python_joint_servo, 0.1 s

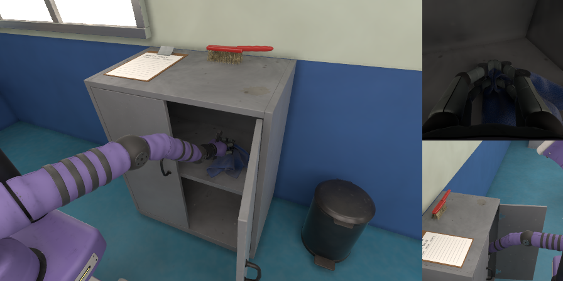R joints -77 94 2 40 1 -21 88, 249 838 540, 20 89 -40, 97 -23 -2, 0, tips 18 -3 147, 18 6 149, -18 11 146, -18 -9 146. Torso joints 356. Camera 568 12 1258, -35 70 -62, 91 41 -5
arm.servo_j([-1.337, 1.638, 0.036, 0.705, 0.010, -0.361, 1.542])
arm.gripper.move(0.000)
arm.move_thumb(0.018, -0.003, 0.147)
arm.move_index(0.018, 0.006, 0.149)
arm.move_middle(-0.018, 0.011, 0.146)
arm.move_ring(-0.018, -0.009, 0.146)
torso.move(0.356)

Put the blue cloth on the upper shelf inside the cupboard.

arm.servo_j([-1.339, 1.660, 0.043, 0.667, -0.008, -0.347, 1.545])
arm.move_thumb(0.018, 0.026, 0.128)
arm.move_index(0.018, -0.037, 0.117)
arm.move_middle(-0.018, -0.026, 0.123)
arm.move_ring(-0.018, 0.026, 0.123)
